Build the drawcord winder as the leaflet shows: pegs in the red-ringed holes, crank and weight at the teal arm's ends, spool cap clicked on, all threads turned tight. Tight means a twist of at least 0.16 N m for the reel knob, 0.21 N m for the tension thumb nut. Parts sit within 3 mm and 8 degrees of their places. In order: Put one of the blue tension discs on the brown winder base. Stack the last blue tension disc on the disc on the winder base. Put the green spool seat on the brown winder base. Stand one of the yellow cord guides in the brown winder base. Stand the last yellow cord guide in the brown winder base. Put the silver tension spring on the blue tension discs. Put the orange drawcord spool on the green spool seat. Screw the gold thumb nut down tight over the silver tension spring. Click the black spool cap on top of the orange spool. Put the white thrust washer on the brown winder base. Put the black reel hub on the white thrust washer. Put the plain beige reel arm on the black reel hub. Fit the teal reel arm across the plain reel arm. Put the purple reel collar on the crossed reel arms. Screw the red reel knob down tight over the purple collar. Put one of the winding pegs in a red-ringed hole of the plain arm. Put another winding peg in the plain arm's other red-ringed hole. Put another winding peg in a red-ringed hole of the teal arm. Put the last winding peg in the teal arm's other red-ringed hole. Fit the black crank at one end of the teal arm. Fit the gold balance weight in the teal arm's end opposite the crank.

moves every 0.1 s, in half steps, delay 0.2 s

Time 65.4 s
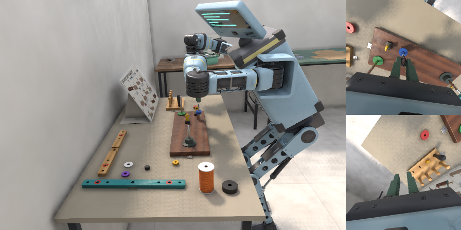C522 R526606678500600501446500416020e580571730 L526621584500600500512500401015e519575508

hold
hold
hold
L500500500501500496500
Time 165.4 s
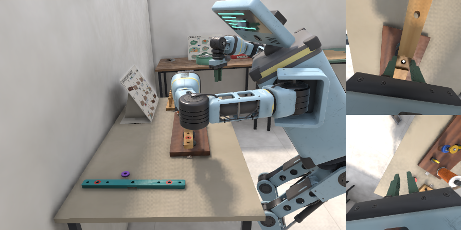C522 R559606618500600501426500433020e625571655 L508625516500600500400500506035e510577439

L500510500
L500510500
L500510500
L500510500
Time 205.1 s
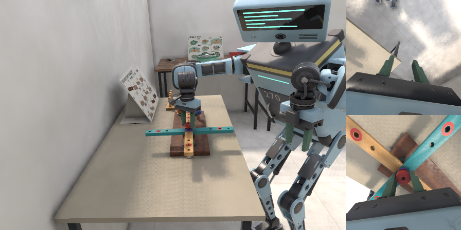C522 R509627514499600501436499577036e513580592 L586604422500600499544500410048e654571394

R500500500500616500500
R500500500500616500500
R500500500500616500500
R500500500500616500500
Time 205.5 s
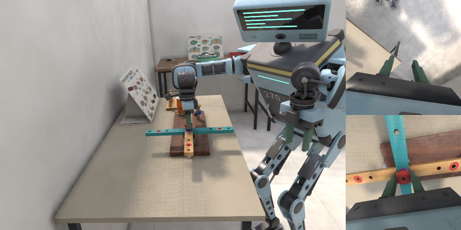C522 R509627514499600501518499598036e513581592 L586604422500600499544500410048e654571394

R500500500500616500500e500498500
R500500500500608500500
R500500500500568500500
hold
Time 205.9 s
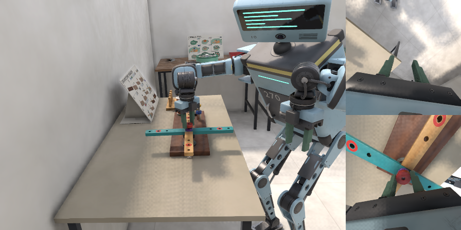C522 R509627514500600501587500549036e513581592 L586604422500600499544500410048e654571394

hold
R500500500500500500500
R500500500500500500510
hold
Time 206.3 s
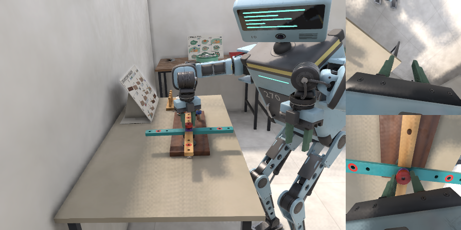C522 R509627514500600500595500531036e513582592 L586604422500600499544500410048e654571394

hold
hold
R500500500500492500500
R500500500500452500500
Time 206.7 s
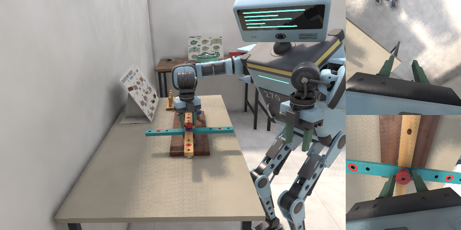C522 R509627514500600500595500531046e513582592 L586604422500600499544500410048e654571394

R500500500500408500500
R500500500500388500500
R500500500500384500500
R500500500500384500500e500494500
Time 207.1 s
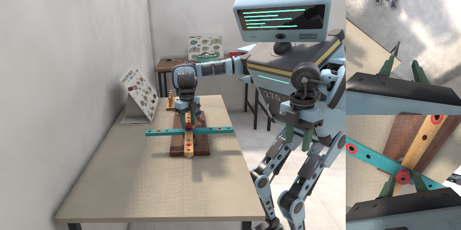C522 R509627514500600501563500578046e513582592 L586604422500600499544500410048e654571394

R500500500498384499500
R500500500498384499500
R500500500500384500500
R500500500500384500500e499490502
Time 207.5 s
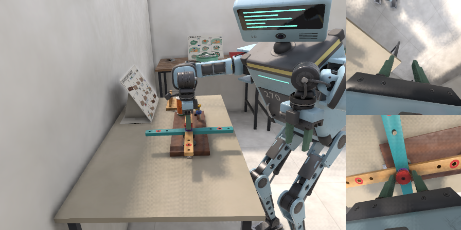C522 R509627514500600501479499598046e513581592 L586604422500600499544500410048e654571394

R500500500498384499500
R500500500498384499500
R500498500499384502500
R500500500500384500500
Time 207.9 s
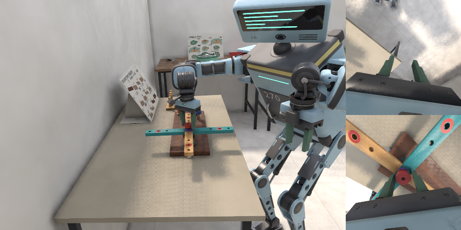C522 R509627514500600501411500546046e513580592 L586604422500600500544500410048e654571394

R500500500500384500500
R500500500498384499500e500492503
R500500500498384499500
R500500500500384500500
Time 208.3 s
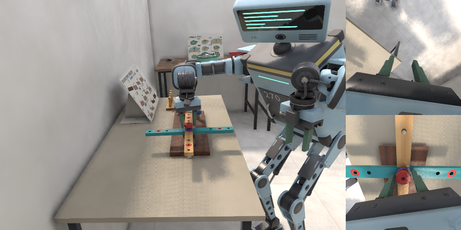C522 R509627514500600501409500460046e513579592 L586604422500600500544500410048e654571394

R500502500500384500500
R500500500498384499500
R500500500498386499500
R500500500500384500500e500494500
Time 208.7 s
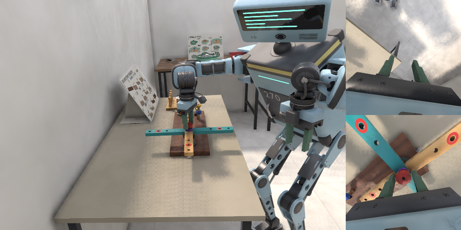C522 R509627514500600501473501404046e513579592 L586604422500600500544500410048e654571394

R500500500500384500500
R500500500500384500500
R500500500500384500500
R500500500498384499500
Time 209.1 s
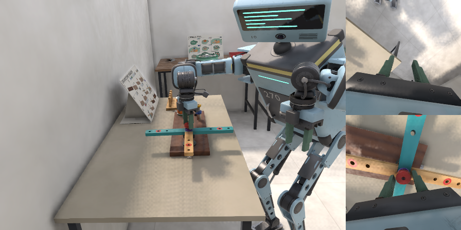C522 R509627514500600501558501418046e513579592 L586604422500600499544500410048e654571394

R500500500498392499500e500494500
R500500500500434500500
hold
R500500500500498500500
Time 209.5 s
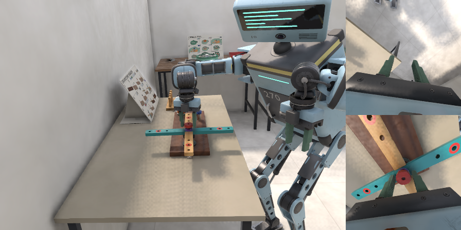C522 R509627514500600501597500478046e513578592 L586604422500600499544500410048e654571394

R500500500
R500500500500500500460
R500500500500500500460
R500500500500500500460
R500500500500500500490
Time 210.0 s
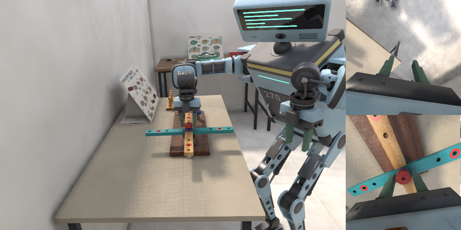C522 R509627514500600501598500479037e513578592 L586604422500600499544500410048e654571394

R500500500500508500490
R500500500500550500490
R500500500500594500500
R500500500500612500500
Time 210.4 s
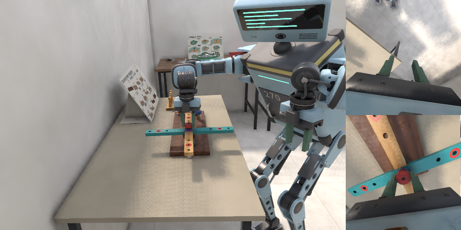C522 R509627514500600501596500471036e513578592 L586604422500600499544500410048e654571394

R500500500502614501500
R500500500502616501500
R500500500502616501500
R500500500502616501500e500498500
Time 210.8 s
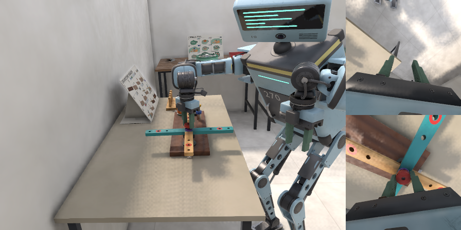C522 R509627514500600500543500410036e513579592 L586604422500600499544500410048e654571394

R500500500503616500500
R500500500503616500500
R500500500503616500500
R500500500501616498500e500498497
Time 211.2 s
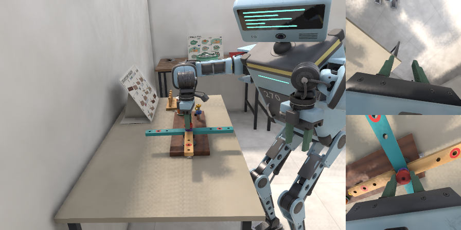C522 R509627514500600500457500410036e513580592 L586604422500600499544500410048e654571394

R500500500501616498500
R500500500501616498500
R500500500501616498500
R500500500501616498500
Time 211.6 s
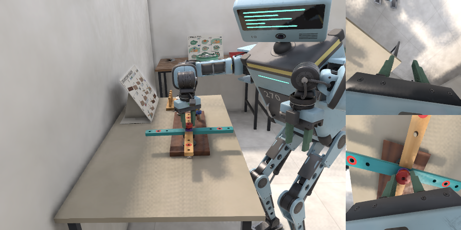C522 R509627514499600500403499476036e513580592 L586604422500600499544500410048e654571394

R500500500501616498500e500498497
R500500500501616498500
R500500500501618498500
R500500500501616498500
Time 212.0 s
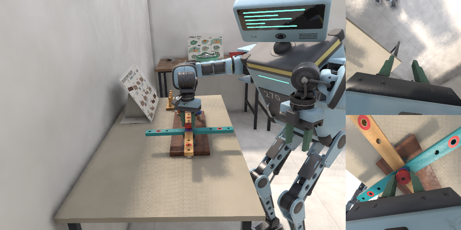C522 R509627514499600500420499560036e513580592 L586604422500600499544500410048e654571394

R500500500501616498500
R500500500500616500500
R500500500500616500500e500500500
R500500500500616500500
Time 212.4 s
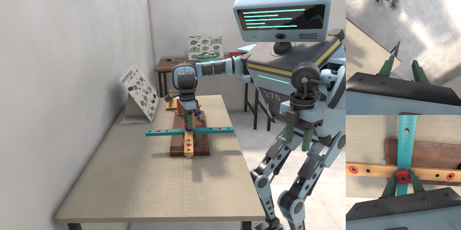C522 R509627514499600501497499600036e513581592 L586604422500600499544500410048e654571394

R500500500500616500500
R500500500500616500500
R500500500500608500500
R500500500500566500500e500498500
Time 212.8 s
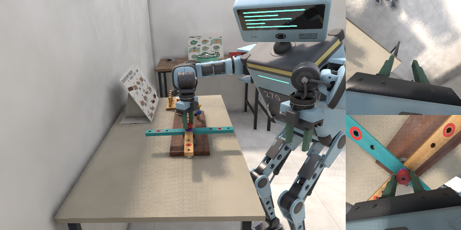C522 R509627514499600501575500566036e513582592 L586604422500600499544500410048e654571394

R500500500500522500500
R500500500500504500500
hold
R500500500500500500510
